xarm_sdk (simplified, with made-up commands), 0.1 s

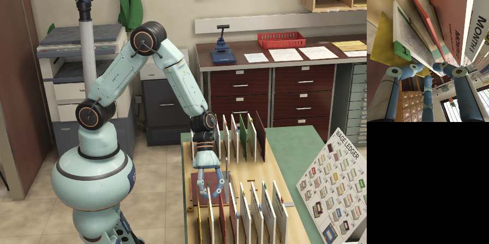R 392 -287 175, 0 -57 -82, 49 -72 50, 25, tips 0 -20 146, 18 10 147, -18 10 146. Base. Camera 309 -1528 1058, 1 90 -44, 100 -4 -5
arm.set_servo_cartesian([392.1, -287.3, 175.2, 148.6, 16.4, 24.6])
arm.set_gripper_position(149)
arm.move_thumb(0.0, -20.5, 146.4)
arm.move_index(17.6, 10.2, 146.8)
arm.move_middle(-17.6, 10.5, 146.0)
base.move(0.0, 0.0, 0.0)

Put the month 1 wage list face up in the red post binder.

arm.set_servo_cartesian([393.5, -287.7, 160.2, 148.6, 16.3, 24.7])
arm.set_gripper_position(102)
arm.move_thumb(0.0, -18.5, 146.4)
arm.move_index(15.6, 9.2, 146.8)
arm.move_middle(-15.6, 9.5, 147.0)
base.move(-0.1, -0.2, 0.0)
